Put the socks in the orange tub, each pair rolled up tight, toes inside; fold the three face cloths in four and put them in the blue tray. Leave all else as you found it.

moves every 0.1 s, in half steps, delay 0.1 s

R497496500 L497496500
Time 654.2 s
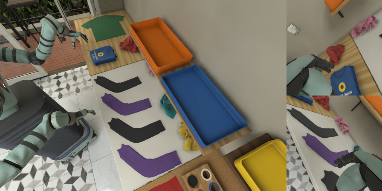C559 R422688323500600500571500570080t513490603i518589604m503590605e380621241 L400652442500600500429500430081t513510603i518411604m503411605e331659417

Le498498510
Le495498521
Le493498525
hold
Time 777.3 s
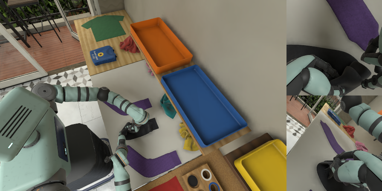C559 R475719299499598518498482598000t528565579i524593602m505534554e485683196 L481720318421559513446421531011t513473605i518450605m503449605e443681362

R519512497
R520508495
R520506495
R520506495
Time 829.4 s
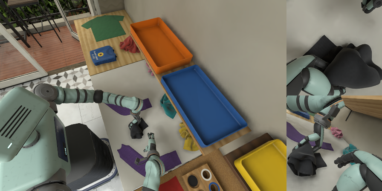C559 R512709294473592529532480592080t513489603i518589604m504590605e491663192 L488721321446563444441424472014t513473605i518447605m503446605e430695366

R474498510506530516500
R475498512505530514500
R474498513504530516500
R473496511505530517500
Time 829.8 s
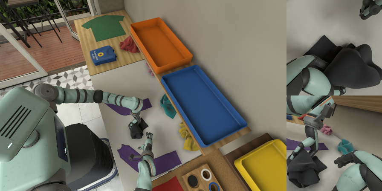C559 R507709297470587539555482582080t513489603i518589604m504590605e490662190 L488721321446563444441424472014t513473605i518447605m503446605e430695366

R474496510505530517500
R475498512506530516500
R475498512506530516500
R475500512505530514500
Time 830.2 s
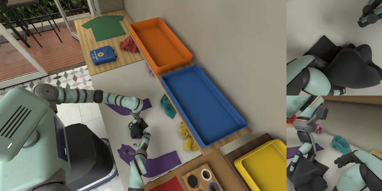C559 R502709300470582549574487567080t513489603i518589604m504590605e487670189 L488721321446563444441424472014t513473605i518447605m503446605e430695366

R479510516502520509500
R485524522
R485530525
R485532525
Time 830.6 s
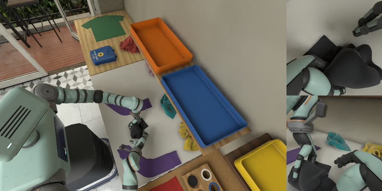C559 R498711303472578556583491555080t513489603i518589604m504590605e484680192 L488721321446563444441424472014t513473605i518447605m503446605e430695366

R486530523
R485530522
R483530523
R485528522t500503501i500498501m500497500
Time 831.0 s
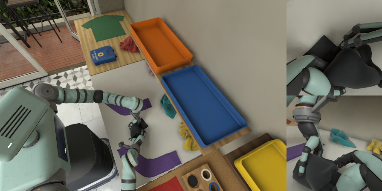C559 R495719309471578555583491555080t513489603i518589604m504590605e482688197 L488721321446563444441424472014t513473605i518447605m503446605e430695366

R491516514
R496504504501502499500t500505501i500495501m500497500
Rt500506502i500497501
R497498500501502499500t500511502i500494502m500497501
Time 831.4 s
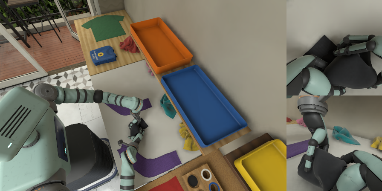C559 R493723312472578556583491555080t513492604i518586605m504587605e480693200 L488721321446563444441424472014t513473605i518447605m503446605e430695366

R497498500500502497500t500517502i500490502m500494501
R497498500502502496500t500517501i500489502m500494501
hold
R497498500501502499500t500507499i500495500m500496500
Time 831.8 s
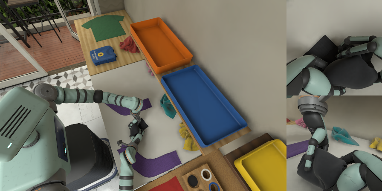C559 R493723312474578557584489553059t513508606i518577607m504582606e479694200 L488721321446563444441424472014t513473605i518447605m503446605e430695366

R499498499501502499500t500505499i500496499m500496499
R499498499501502499500t500504499i500496499m500496499
R497498500501502499500t501511497i500489498m500488499
R497498500502502496500t501509497
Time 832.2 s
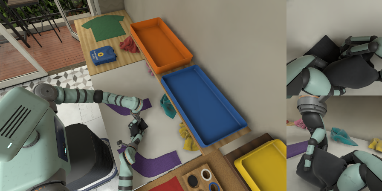C559 R493724311476578558585488552046t513516605i517571607m504578605e477695199 L488721321446563444441424472014t513473605i518447605m503446605e430695366

R497498500t500505498i500493498m500491499
R497498500501502499500t500503499i500495499m500493500
R497498500501502499500t499499500i500498499m500496500
R497498500501502499500t499495501i500501500
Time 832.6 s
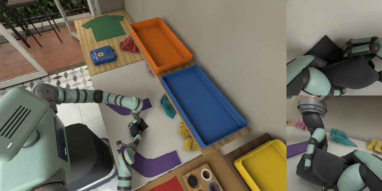C559 R493724311478577559585486551028t513523603i517561605m504566604e476697199 L488721321446563444441424472014t513473605i518447605m503446605e430695366

R497498500501502499500t499491501i500503500
R497498500502502496500t500495501i500500501m500498500
Rt500502500i500499500m499500500
R497500500501502499500t501510499i500494499m500498500
